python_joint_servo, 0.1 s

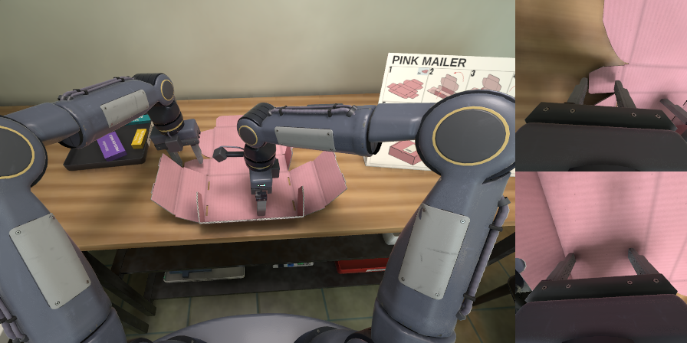R joints -13 35 25 95 -33 68 -40, 433 -29 15, 0 0 -100, 100 3 0, 100. L joints 1 37 15 75 -21 72 19, 546 161 33, 0 -15 -99, 2 -99 15, 50. Torso joints 329. Base. Camera 49 -4 541, 66 -4 -75, -5 -100 0
right.servo_j([-0.220, 0.620, 0.431, 1.658, -0.579, 1.194, -0.697])
right.gripper.move(0.100)
left.servo_j([0.023, 0.639, 0.257, 1.314, -0.365, 1.260, 0.330])
left.gripper.move(0.050)
torso.move(0.329)
base.move(0.000, 0.000, 0.000)

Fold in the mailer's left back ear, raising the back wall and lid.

right.servo_j([-0.218, 0.634, 0.420, 1.671, -0.593, 1.166, -0.685])
left.servo_j([0.098, 0.642, 0.288, 1.340, -0.295, 1.203, 0.265])
torso.move(0.328)
